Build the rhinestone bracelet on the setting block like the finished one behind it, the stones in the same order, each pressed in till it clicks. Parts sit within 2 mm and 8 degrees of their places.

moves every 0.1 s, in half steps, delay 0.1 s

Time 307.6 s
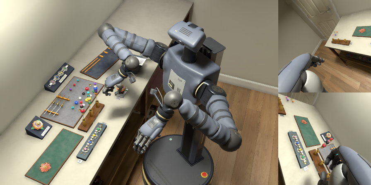C544 R468799555496600499404496474009t517530606i518564608m506544574r490540566l479539559e455750632 L511764448500600500582500557096t515512623i521394624m504394625r487393622l472396602e596762448

R490478585499466498500
R475508595500466500500
R465530597500466500500
R459540594500464500500
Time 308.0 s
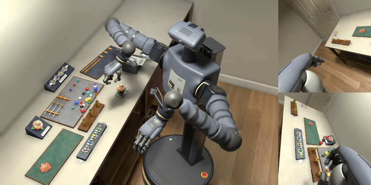C544 R465797574497600498413496450009t517530606i518564608m506544574r490540566l479539559e462758660 L511764448500600500582500557096t515512623i521394624m504394625r487393622l472396602e596762448

R458544592502466499500
R461546593502468499500
R463546594501468502500
R464546595501470502500
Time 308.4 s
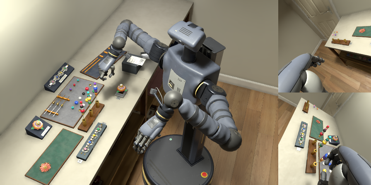C544 R456806594498600498429497430009t517530606i518564608m506544574r490540566l479539559e482778688 L511764448500600500582500557096t515512623i521394624m504394625r487393622l472396602e596762448

R468544598500472500500e600550545
R470540599500474500500e590544534
R474532602501476502500e581536525
R480528605501476502500e570530515
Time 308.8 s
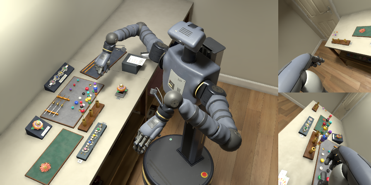C544 R449815616498600497444496417009t517530606i518564608m506544574r490540566l479539559e505789699 L511764448500600500582500557096t515512623i521394624m504394625r487393622l472396602e596762448

R487522606501478502500e557526508
R490518607503480501500e547522506
R494514610502480499500e537520502
R498512610502482499500
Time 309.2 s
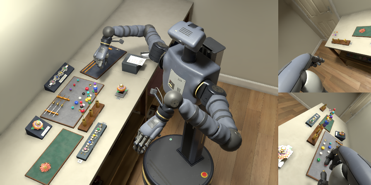C544 R446820640498600497458496409009t517530606i518564608m506544574r490540566l479539559e518795702 L511764448500600500582500557096t515512623i521394624m504394625r487393622l472396602e596762448

R502510608503484501500
R504508609503486501500
R509508609500486500500e513508500
R511508608500488500500e509506500
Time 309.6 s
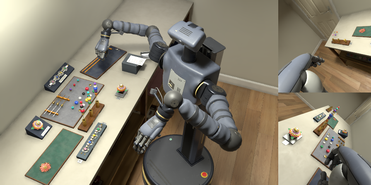C544 R447822664499600496469496405009t517530606i518564608m506544574r490540566l479539559e525797702 L511764448500600500582500557096t515512623i521394624m504394625r487393622l472396602e596762448

R512510607502490499500e504500500
R515512608502490499500
R519516607502492499500
R520522606502494499500e500480504
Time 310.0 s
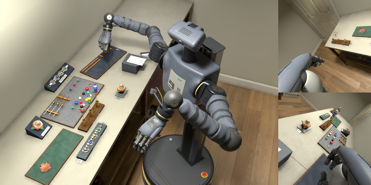C544 R450825688499600495477495403009t517530606i518564608m506544574r490540566l479539559e527798702 L511764448500600500582500557096t515512623i521394624m504394625r487393622l472396602e596761448

R521528603502494499500e499462507
R522532600504494500500e492466506
R525540597504494500500e484474503
R528550593e477478502
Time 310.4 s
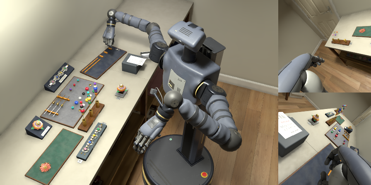C544 R455831710499600496481496402009t517530606i518564608m506544574r490540566l479539559e526792703 L511764448500600500582500557096t515512623i521394624m504394625r487393622l472396602e596762448

R526556585502498499500e468490498
R524560573e462500496
R516556552e463508493
R510544531
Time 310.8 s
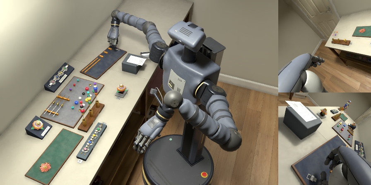C544 R461844727500600496482496402009t517530606i518564608m506544574r490540566l479539559e519790703 L511764448500600500582500557096t515512623i521394624m504394625r487393622l472396602e596762448

R504528513
hold
hold
hold
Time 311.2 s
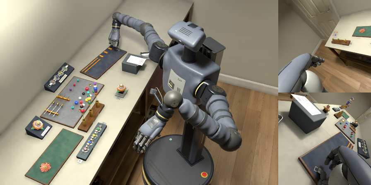C544 R462849730500600496482496402009t517530606i518564608m506544574r490540566l479539559e515792702 L511764448500600500582500557096t515512623i521394624m504394625r487393622l472396602e596762448

hold
R500504500500504500500
R500508500500510500500
R500514500500510500500
R500516500500508500500
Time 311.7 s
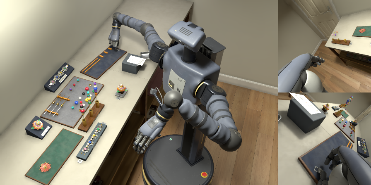C544 R461849730500600497479497402009t517530606i518564608m506544574r490540566l479539559e516793702 L511764448500600500582500557096t515512623i521394624m504394625r487393622l472396602e596762448

R499520498
R499520498
R500518500
R501514502
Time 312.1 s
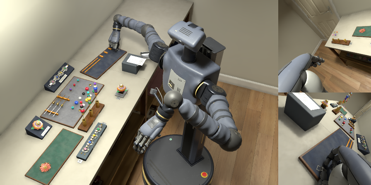C544 R461854730499600497475497403009t517530606i518564608m506544574r490540566l479539559e517795702 L511764448500600500582500557096t515512623i521394624m504394625r487393622l472396602e596762448

R500508500
hold
R500500500
hold
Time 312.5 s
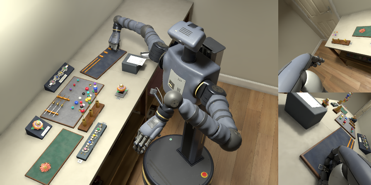C544 R461856730499600497475497403009t517530606i518564608m506544574r490540566l479539559e516796701 L511764448500600500582500557096t515512623i521394624m504394625r487393622l472396602e596762448

Rt500504500i500496500
Rt500505500i500495500
Ri501495500
Ri501495500
Rt500498500i500498499
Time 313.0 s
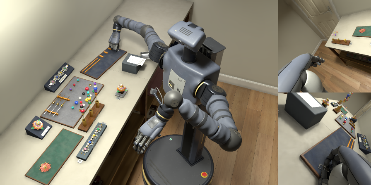C544 R461856730499600497475497403003t517534606i518560608m506544574r490540566l479539559e516796701 L511764448500600500582500557096t515512623i521394624m504394625r487393622l472396602e596762448

Rt500501498i500497497m500500498r500501498l500500498
Rm501500497r500500497l501500497
Rt501504498i501496499m500500497r500500497
Rm500500497r500500497l501501497
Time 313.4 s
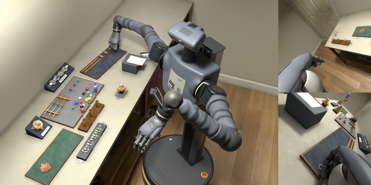C544 R461856730499600497475497403003t518534605i518559607m506544571r490540563l479539557e516796701 L511764448500600500582500557096t515512623i521394624m504394625r487393622l472396602e596762448

Rm500500497r500500497
Rt500503499m500500497r500500497l500500498
Ri500496498m500500497r500501497l500500498
R500496500
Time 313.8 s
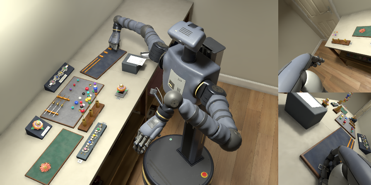C544 R461856730499600497475497403002t518534606i519559608m506544568r490540560l479540554e516796701 L511764448500600500582500557096t515512623i521394624m504394625r487393622l472396602e596762448

R500488500m500500497l500501499
R498476496
R496464487m500501499r499501499l500501499
R488450470
